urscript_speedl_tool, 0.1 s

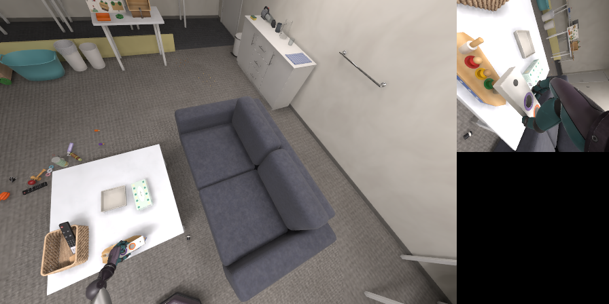R -448 1209 -80, 44 86 26, -54 2 84, 46, tips 16 17 124, 24 78 125, 7 77 125, -10 43 56, -22 42 51. Base. Camera 1864, 14 87 48, 99 -16 0

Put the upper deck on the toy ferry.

speedl(in_tool([0.195, 0.083, -0.027, 0.10, -0.01, 0.20]), a=5)
rq_move(172)
set_thumb([0.000, 0.000, 0.000])
set_index([0.000, 0.000, 0.000])
set_middle([0.000, 0.000, 0.000])
set_ring([0.000, 0.000, 0.000])
set_little([0.000, 0.000, 0.000])
set_base([0.000, 0.000, 0.00])
